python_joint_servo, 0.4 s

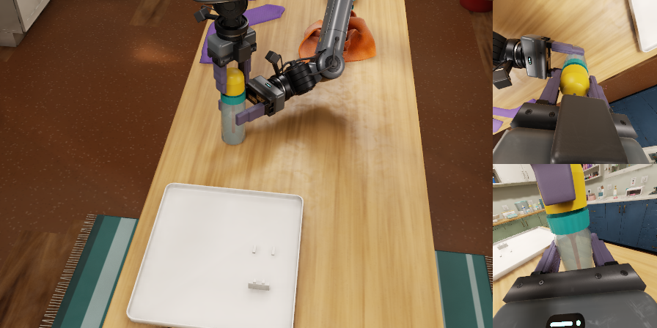R joints 23 25 -101 73 54 14 -133, 402 15 85, 70 71 0, 71 -70 0, 56. L joints 84 10 -112 96 -68 -8 -50, 400 12 168, 0 0 -100, 71 70 -1, 51. Torso joints 686. Camera 235 1058 947, 9 -71 -70, -99 -13 0
right.servo_j([0.397, 0.438, -1.767, 1.272, 0.939, 0.239, -2.322])
right.gripper.move(0.056)
left.servo_j([1.468, 0.169, -1.949, 1.675, -1.183, -0.137, -0.865])
left.gripper.move(0.051)
torso.move(0.686)

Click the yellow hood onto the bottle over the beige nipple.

right.servo_j([0.396, 0.439, -1.768, 1.275, 0.941, 0.239, -2.323])
right.gripper.move(0.051)
left.servo_j([1.437, 0.155, -1.970, 1.643, -1.163, -0.160, -0.873])
left.gripper.move(0.043)
